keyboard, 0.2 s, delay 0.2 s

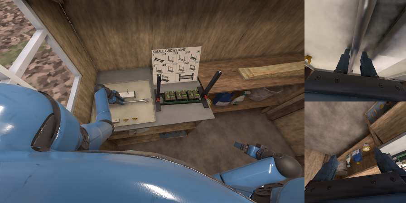R 517 673 100, 19 91 38, -90 0 44, 94. L -248 825 490, 50 87 6, -12 0 99, 30. Base. Camera 852, 0 86 51, 100 0 0

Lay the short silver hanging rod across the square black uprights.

L> x30
